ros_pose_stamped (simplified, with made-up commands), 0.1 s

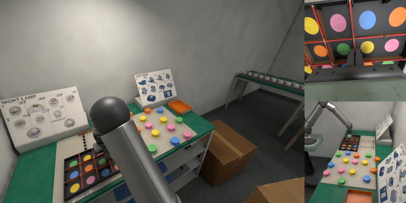R 548 89 42, 1 0 -100, -1 -100 0, 2. Base. Camera 9 103 708, 73 -45 -52, -52 -85 0
pose: {position: {x: 0.5478, y: 0.0894, z: 0.0422}, orientation: {x: -1.000, y: 0.003, z: -0.007, w: 0.002}}
gripper: {position: 0.0023}
base: {forward: 0.0000, left: 0.0000, turn_left: 0.000}

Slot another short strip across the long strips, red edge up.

pose: {position: {x: 0.5488, y: 0.0889, z: 0.0322}, orientation: {x: -1.000, y: 0.004, z: 0.000, w: 0.000}}
gripper: {position: 0.0000}
base: {forward: -0.0001, left: 0.0000, turn_left: 0.000}
